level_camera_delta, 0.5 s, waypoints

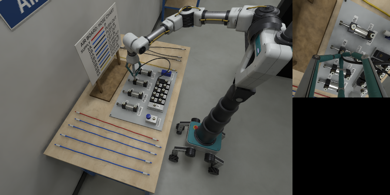R -90 896 794, 0 100 -1, 91 0 -42, 3, tips 0 -7 198, 11 4 199, -5 3 198. Base. Camera 1841, 0 83 56, 100 1 0

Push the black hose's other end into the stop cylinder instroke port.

R500452502500500500520t500489502i504504501m489506502 B500500500
